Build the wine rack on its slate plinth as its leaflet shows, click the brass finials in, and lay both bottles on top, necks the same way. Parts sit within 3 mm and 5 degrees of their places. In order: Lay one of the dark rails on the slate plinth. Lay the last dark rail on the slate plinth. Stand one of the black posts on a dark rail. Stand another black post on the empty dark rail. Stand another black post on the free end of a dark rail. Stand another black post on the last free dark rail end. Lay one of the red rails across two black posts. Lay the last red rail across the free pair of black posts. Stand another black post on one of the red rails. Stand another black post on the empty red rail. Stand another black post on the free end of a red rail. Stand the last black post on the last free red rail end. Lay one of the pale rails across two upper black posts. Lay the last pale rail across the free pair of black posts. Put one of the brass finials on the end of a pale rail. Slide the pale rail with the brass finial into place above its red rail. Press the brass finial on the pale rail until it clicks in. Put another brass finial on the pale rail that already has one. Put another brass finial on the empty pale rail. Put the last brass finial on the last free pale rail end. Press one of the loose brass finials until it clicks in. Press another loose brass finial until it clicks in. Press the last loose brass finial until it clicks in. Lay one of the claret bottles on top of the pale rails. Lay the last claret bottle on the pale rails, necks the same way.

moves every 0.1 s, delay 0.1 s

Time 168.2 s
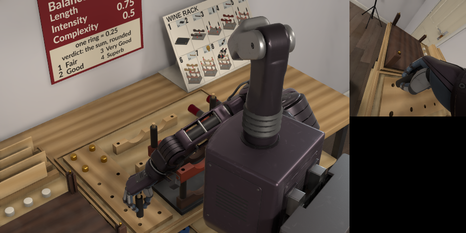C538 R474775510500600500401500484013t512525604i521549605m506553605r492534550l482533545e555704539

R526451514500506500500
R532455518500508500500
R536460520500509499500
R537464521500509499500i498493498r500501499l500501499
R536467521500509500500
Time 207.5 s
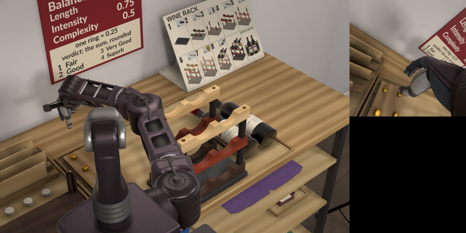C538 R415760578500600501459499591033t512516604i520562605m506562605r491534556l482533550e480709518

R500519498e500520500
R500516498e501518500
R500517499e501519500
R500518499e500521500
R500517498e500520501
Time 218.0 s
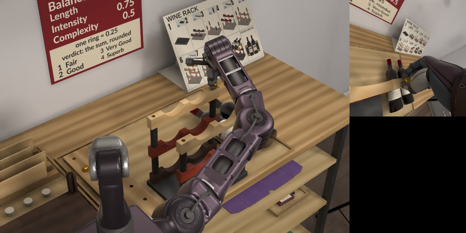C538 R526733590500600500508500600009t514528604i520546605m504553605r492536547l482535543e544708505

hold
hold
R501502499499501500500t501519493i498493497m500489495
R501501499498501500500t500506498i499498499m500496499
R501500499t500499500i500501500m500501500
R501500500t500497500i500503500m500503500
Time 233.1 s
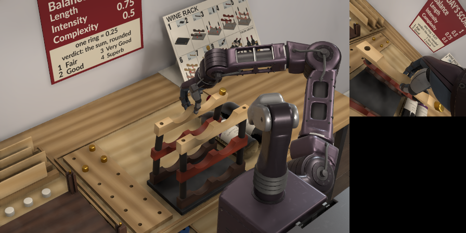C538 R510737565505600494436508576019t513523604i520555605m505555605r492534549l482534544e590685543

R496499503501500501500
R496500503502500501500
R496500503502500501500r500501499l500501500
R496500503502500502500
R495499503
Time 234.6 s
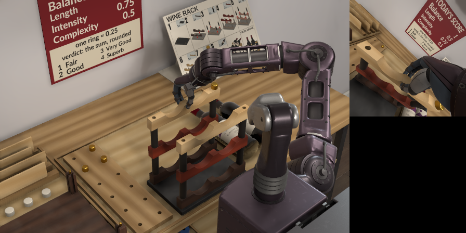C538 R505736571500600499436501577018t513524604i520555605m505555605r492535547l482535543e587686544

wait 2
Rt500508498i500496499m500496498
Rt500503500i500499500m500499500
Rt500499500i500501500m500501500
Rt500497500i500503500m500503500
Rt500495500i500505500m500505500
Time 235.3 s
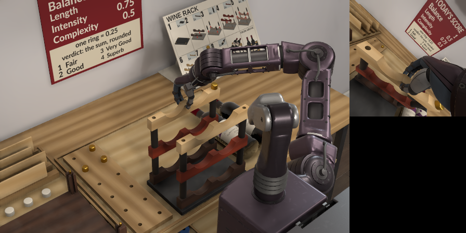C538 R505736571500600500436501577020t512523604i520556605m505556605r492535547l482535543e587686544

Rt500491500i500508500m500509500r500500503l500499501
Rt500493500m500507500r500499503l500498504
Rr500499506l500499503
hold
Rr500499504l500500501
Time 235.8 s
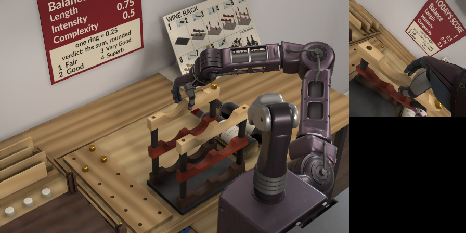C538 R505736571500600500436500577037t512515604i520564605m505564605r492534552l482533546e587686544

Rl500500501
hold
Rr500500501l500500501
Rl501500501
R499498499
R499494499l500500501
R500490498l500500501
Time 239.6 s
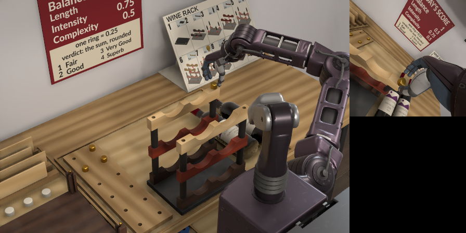C538 R527730589500600500437500577029t513519604i520560605m505560605r492534556l482533550e602694542

Rt500504500i500495500m500495500
Rt500503500i500495500m500495500
Rt500503500i500495500m500495500
Rt500503500i500495500m500495500
Rt500504500i500495500m500499500
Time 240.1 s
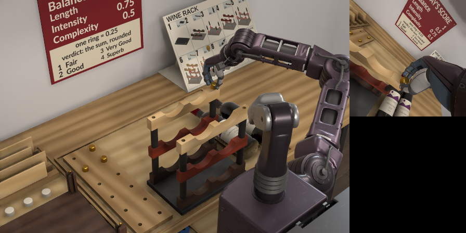C538 R527732589500600500436500577017t513524604i520553605m505553605r492534556l482533550e602695542

Rt500499500i500495500
Rm500501500
Rt500506499i499498499m500495499r500500499l500500499
Rt501513497i499497498m499494498r500500497l500500498
Rt501510498i499499499m500496499l501500498
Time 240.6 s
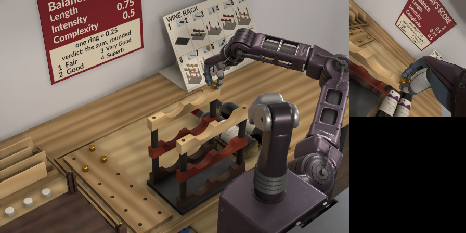C538 R527732589500600500437500577014t513523605i520549606m506552606r492534555l482533550e602695542

Rt501509498i499497499m500496498l501500498
Rt501510497i499495498m500495497r500500498l501500498
R500500499t501516495i499492497m499491496r500500498
R500502499t502522491i498489496m499488495r500500498l500500498
R500503499t502522491r500500498l500500498
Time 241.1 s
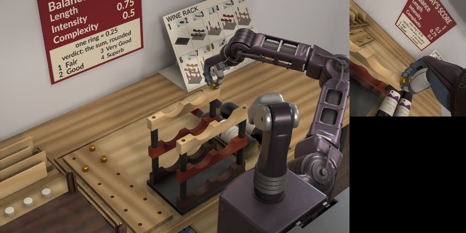C538 R527732589500600500436500577012t513525604i520549605m505552605r492533552l483533547e602695542

R500505498r500500498
R500507499t502524490i498488495m500486494r500500498l500501498
R500508499t502527489i498487495m500485493r500501498
R499510500t502529486i498485494m499483492
R499512500i497486494l500501499
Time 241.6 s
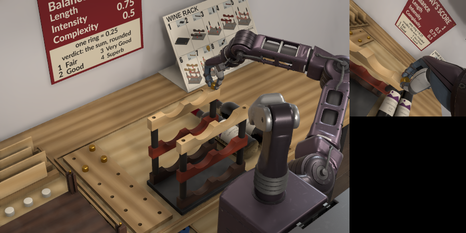C538 R527732589499600501437499577011t513526604i520548605m506552605r492534549l482534544e603695542

R499514500t503530486i497488495r500501499l500501499
R500515501t504528487i497491496m502482491
R501517501i498489495m503484493
R501517501
R500519501m505485494r499501499
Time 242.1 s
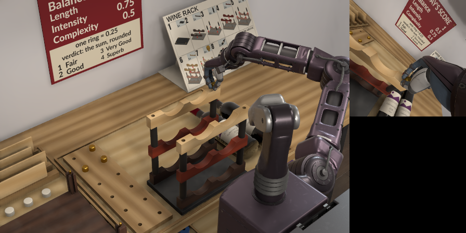C538 R526734588499600502436498577004t516530603i520543603m500551604r492535548l482535543e603696543

R500521502
R500523502
R500525502
R498502503500500500500
hold
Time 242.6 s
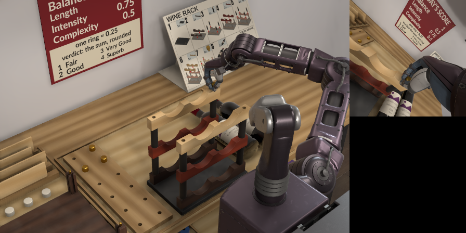C538 R526734588498600503436497577004t517530603i520541602m504552603r491536547l482535543e603696543

hold
R500503500499500499500t501522489i497491496m500488495
R500503498m499489495
Ri498490496
Rt503522488i499488495
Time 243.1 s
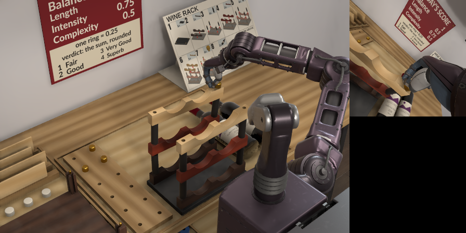C538 R526733589498600502436497577000t513537601i517542603m507542602r491536547l482535543e603696543

Rt500497503i503503502m499504503r500498506l501498505
Rt499498503i500501502r500498509l501498507
Ri499501502
Rt498500500i499499500m499499500r500500504
Rt500512495i498492496m499492496r500500499l500500499
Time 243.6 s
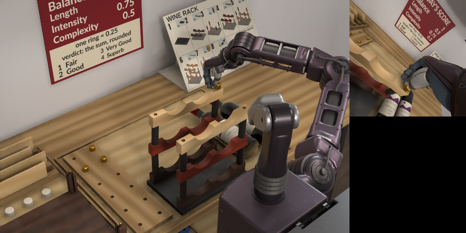C538 R526733589498600502436497577000t515537604i520545606m506545605r491534555l482533550e603696543

Rt501522488i496486493m498486493r500500497l500500498
Rt502526484i495484492m498485491
Rt503525485m498486492r500500498l501500498
Rt503523486i496485493r500500498
Rt502519489i495489495m498490494r500500498l501500498
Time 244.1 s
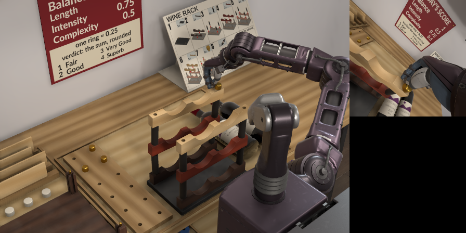C538 R526734589499600502436498577000t514542602i521541604m505541604r491534553l482533547e603696543

Rt503521487i495489494m499489493r500500498l500500498
Rt504522487i497485493r500500498
Ri498483492r500500498l500500498
Ri495489494m499489493r500501498
Ri496488494m500494497r500501498l500501498
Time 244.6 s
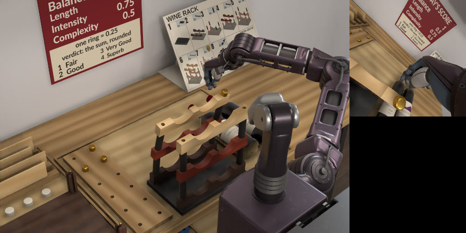C538 R526734589499600502436498577000t513547600i520540604m504534599r492533550l482533545e603696543

Rt503514492i497490495m500497499r500501498
Rt502506496i499493497m500501501r500501498l500501498
Rt501498500i502497500m500506504r500501498
Rt500491502i503501501m500509505l500501499
Rr500501500l500501501
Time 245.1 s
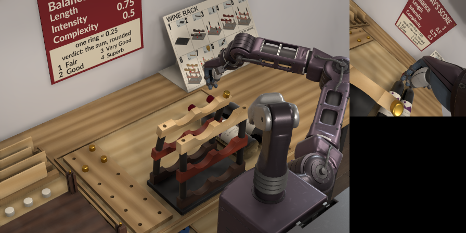C538 R526734589499600502436498577000t513545600i521541605m504534600r492535547l482534542e603696543

Rr500500502l501500502
Ri501501500r500500503l501499503
Rt498494501
Rr500500502
Rt497494501i501502500m499509505l500500501
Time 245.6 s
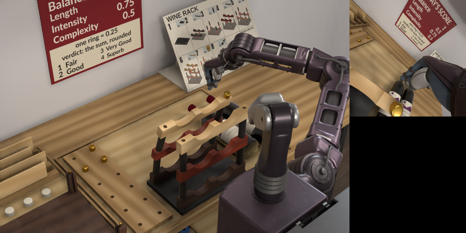C538 R526734589499600502436498577000t513542599i521541605m504534599r492535550l482534545e603696543

hold
Rt497493502i502505502m499510506r500500501
R500499499t496485503i503510502m499518507r500500502l500500501
R500498499t496476503i503519504m498525507r500500503l500499503
Rt496473503i502519503m499528507l500499503
R499495498i501516502m500518502l500499503
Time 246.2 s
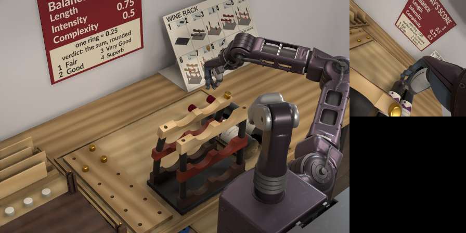C538 R526734590499600502436498577019t510523602i524555608m503555605r492535553l482533548e603696543

R499488498t500492500i499509499m501508500r500500502
R498480496t501497501
R496475493499500500500t502500501i498502498
R492478485498500498500i498501499m501500500r500499501
R486489473496500497500t501501501i498500499
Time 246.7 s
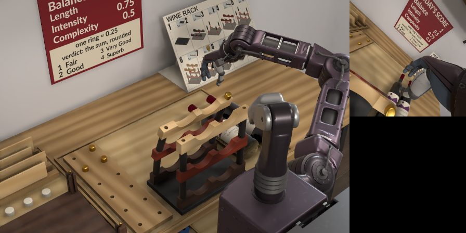C538 R525726587499600501436499577035t511515603i522563607m504563605r492535555l482533550e601693542

R480499462495499495500t501496501i499504499m501504500e488485499
R477506456493500495500
R477509456493500494500t501497501i499503499m501503500
R479509461494500495500
R484507470495500496500
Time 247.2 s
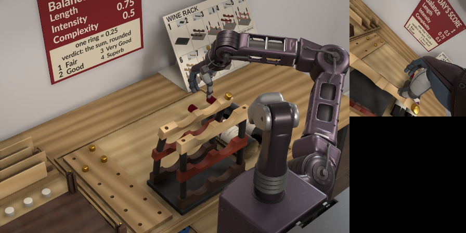C538 R515728568508599491437512577042t512512604i520566606m505567605r492534555l482533550e594687542

R489505479
R494503487498500499500
R497501493
hold
hold
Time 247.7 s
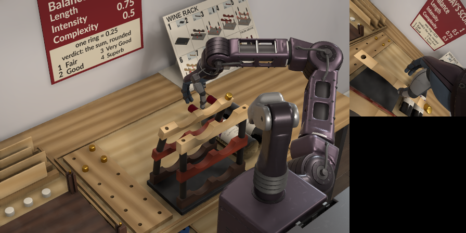C538 R512729562510599488437516576042t512512604i520566605m505567605r492534555l482533550e590685543

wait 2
R500499498499500499500
R501498497
R501498496498500498500
R501498496
hold
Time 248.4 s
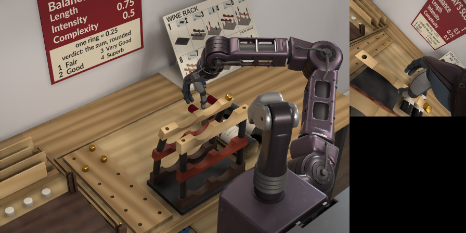C538 R513729561512598486437519576042t512512604i520566605m505567605r492534555l482533550e590685542

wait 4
R500501498
R500503498
R500505497
R501505497499499500500
R501506497
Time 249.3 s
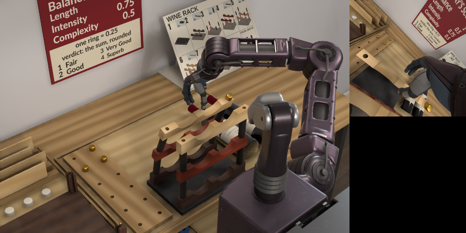C538 R513730561512598486437519576042t512512604i520566605m505567605r492534555l482533550e590686543

R501506497
R500506498
R500505498e501499499
R500506498
R500505497
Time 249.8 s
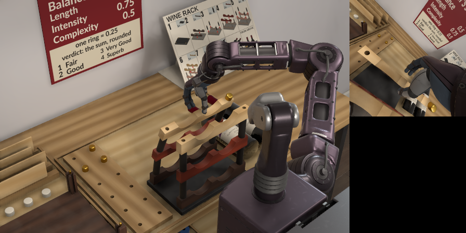C538 R514733560512598485437519575042t512512604i520566605m505567605r492534555l482533550e591686543

R500506497
R500506498
R500506498
R500505498
R501504498
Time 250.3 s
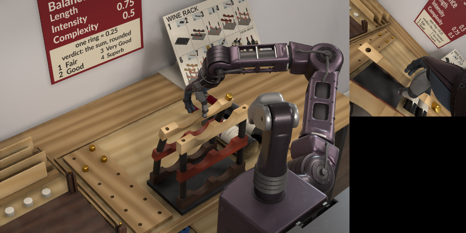C538 R514736560512598485437519575042t512512604i520566605m505567605r492534555l482533550e591687543

R501503498
hold
hold
R499500499
hold
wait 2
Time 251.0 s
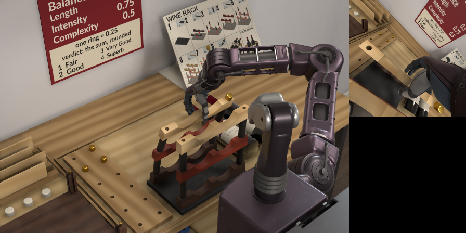C538 R514738559512598485437519575042t512512604i520566605m505567605r492534555l482533550e592688543

R500499499500501499500t500506500i500495500m500495500
R500499499501501499500
Ri500495500m500495500
Rt500504500i500495500m500495500
Rt500504500i500495500m500495500
Ri500495500m500495500
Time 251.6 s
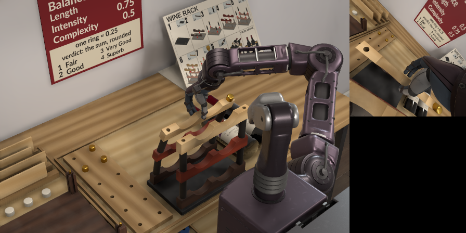C538 R514737560513598486438519576027t512519604i520559605m505559605r492534555l482533550e591687543

Rt500504500i500494500m500494500
Rt500504500i500494500m500494500
Rt500499500i500496500m500497500
Rt501505499i500499499m500499499
Rt501509498i499499499m500499499r500500498l501500499
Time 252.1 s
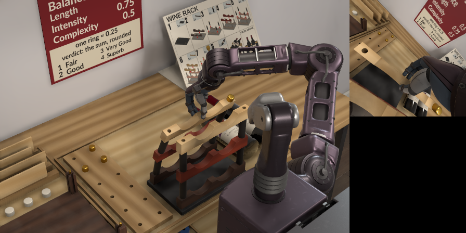C538 R514737559513598486438519576021t512520605i520553606m505554606r492534555l482533550e591687543

Rm500498498l501500498
Rt501508498i499496499m500496498r500500497
Ri500496499l500500498
R498501500t500505499r500500498
R497501502501500501500r500500498l500501498
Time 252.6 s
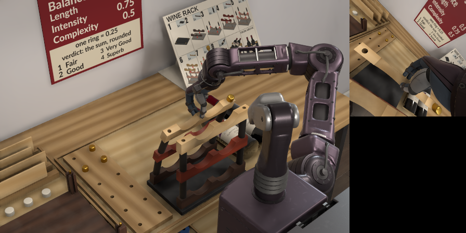C538 R514737559513598486438519576015t513525604i520552605m506552604r492534552l482533547e591687543

R496501503501500502500m500498500r500501498
R495501504502500502500i500499500
R495502505502500502500
R495502505502500502500
R495502505502500502500t501506499i500498500m499498500
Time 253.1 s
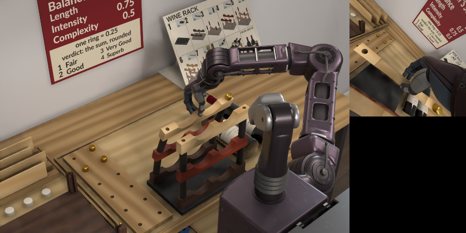C538 R513737561510599488437515576014t512524604i520551605m506551604r492535550l482534546e591688544

R495502505
R495503505502500501500
R495503505502500501500t501507499i499497499m500498499
R495503505502500502500t501509498m500497499r499500499l500500499
R495504505502500502500t501510498i499496499r499501498l500501499
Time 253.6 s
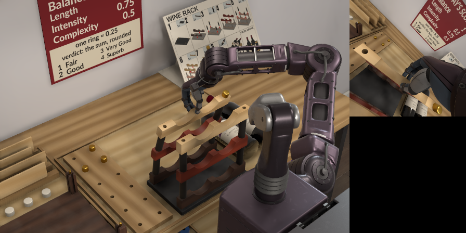C538 R511736564507599491437512576013t512525604i519550605m505550605r492535550l482534545e590688544

R495504506502500502500t502511497m500496498
R494505506502500501500i500496499r500501498l500501499
R494505506502500501500t502511497l500501498
R495505505502500501500i500495498
R500501499499500500500
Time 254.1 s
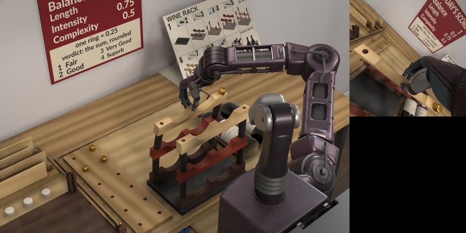C538 R509735566505600494436508577012t512526604i520550605m505550604r491536548l482535543e589688544

Rr500501499
hold
hold
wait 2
R499502501500500499500
R497501502498500498500
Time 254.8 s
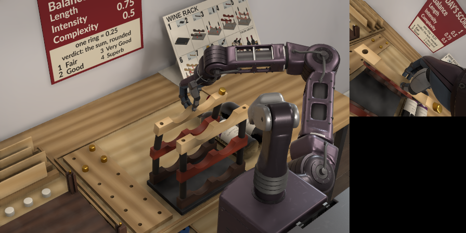C538 R509735566505600492436509577012t512525604i520550605m505550604r492537547l482535543e589688544

R495501504497500497500
R494501505496500497500
R494500505496500497500
R495500505496500497500
R495500505496500496500
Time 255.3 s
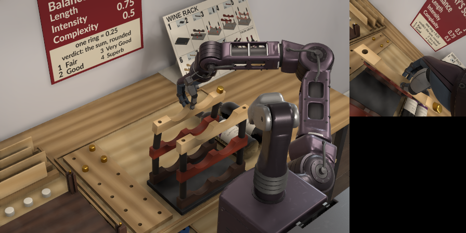C538 R507735568509599487437516576012t513525604i520550605m505550604r492537547l482535543e584687545

R495501504496500496500
R494501504497500497500
R495501504497500497500
R495501505496500497500
R495501505496500497500
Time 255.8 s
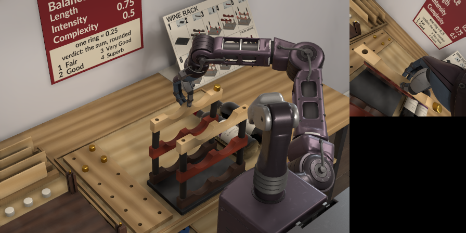C538 R505735570515597480438525575012t513525604i520550605m505550604r492537547l482535543e579687545

R495502504496500497500
R495502504497500497500e487497499
R496502503498499497500e489495498
hold
hold
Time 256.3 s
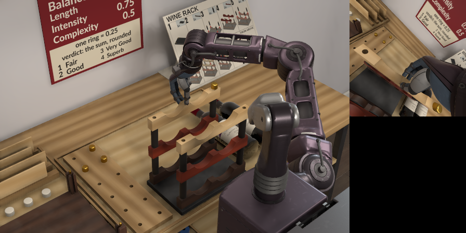C538 R503735572520595475439532573012t513525604i520550605m505550604r492537547l482535543e573686545

R500501499500500500500
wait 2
Rt500509498i499497499m500498499
R499500499t500503500i500499500m500499500
Rt500499500i500501500m500501500
R500499499t500497500i500503500m500503500
